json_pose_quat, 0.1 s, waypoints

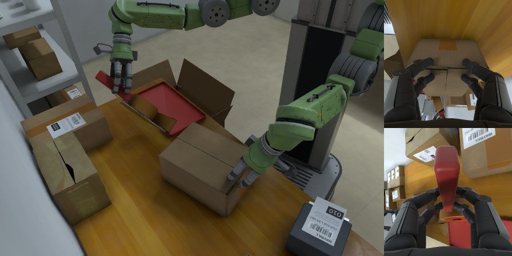R 579 -439 944, 57 32 -76, -27 -80 -53, 15, tips 18 -16 145, 18 15 146, -18 15 146, -18 -16 146. L 589 47 872, 3 -43 -90, 100 4 1, 55, tips 18 35 146, 18 -36 147, -18 -36 146, -18 36 147. Base. Camera 1056 298 1536, -54 -49 -69, -62 78 -7
{"right": {"position": [0.579, -0.439, 0.944], "rotation": [0.233, -0.914, 0.213, -0.256], "gripper": 0.015, "thumb": [0.018, -0.016, 0.145], "index": [0.018, 0.015, 0.146], "middle": [-0.018, 0.015, 0.146], "ring": [-0.018, -0.016, 0.146]}, "left": {"position": [0.589, 0.047, 0.872], "rotation": [0.162, 0.675, 0.704, -0.148], "gripper": 0.055, "thumb": [0.018, 0.035, 0.146], "index": [0.018, -0.036, 0.147], "middle": [-0.018, -0.036, 0.146], "ring": [-0.018, 0.036, 0.147]}, "base": [0.000, 0.000, 0.000]}

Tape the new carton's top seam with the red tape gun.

{"right": {"position": [0.582, -0.445, 0.914], "rotation": [0.400, -0.800, 0.264, -0.361], "gripper": 0.000, "thumb": [0.018, 0.009, 0.132], "index": [0.018, -0.023, 0.123], "middle": [-0.018, -0.025, 0.120], "ring": [-0.018, 0.023, 0.122]}, "left": {"position": [0.587, 0.046, 0.864], "rotation": [0.158, 0.676, 0.706, -0.142], "gripper": 0.054, "thumb": [0.019, 0.035, 0.146], "index": [0.018, -0.036, 0.146], "middle": [-0.018, -0.037, 0.148]}, "base": [0.000, 0.001, 0.000]}
